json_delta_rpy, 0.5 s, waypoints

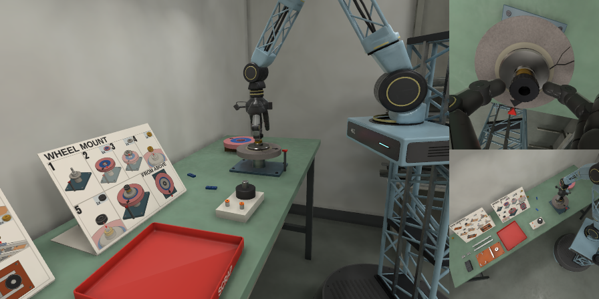R 502 -258 151, -1 1 -100, -23 -97 0, 56, tips 0 -41 163, 30 125 157, 0 39 166, -30 125 157. Camera 636 943 439, 2 -96 -27, -100 0 -6

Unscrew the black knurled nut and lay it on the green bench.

{"arm": {"position": {"x": -1.6, "y": 1.3, "z": 0.3}, "rotation": {"roll": -0.8, "pitch": -0.1, "yaw": -57.2}, "thumb": {"thumb_x": 0.0, "thumb_y": 0.0, "thumb_z": -0.1}, "index": {"index_x": 0.0, "index_y": 0.0, "index_z": 0.1}, "ring": {"ring_x": 0.0, "ring_y": 0.6, "ring_z": 0.5}}}
